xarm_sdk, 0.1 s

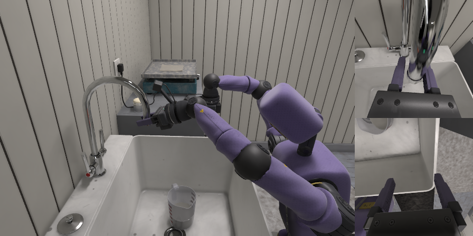R 342 -288 411, 0 0 -100, 0 -100 0, 68. L 568 -69 527, 92 -18 -34, -19 -98 0, 28. Camera 417 586 853, 6 -90 -43, -100 -6 -1
right.set_servo_cartesian([342.0, -288.4, 410.6, -179.9, 0.1, 0.0])
right.set_gripper_position(850)
left.set_servo_cartesian([567.8, -68.8, 526.8, 179.6, -70.3, -10.4])
left.set_gripper_position(351)

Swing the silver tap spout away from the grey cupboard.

right.set_servo_cartesian([342.0, -288.3, 410.6, -180.0, 0.1, 0.0])
left.set_servo_cartesian([567.6, -68.5, 527.5, 179.8, -70.3, -10.6])
left.set_gripper_position(289)
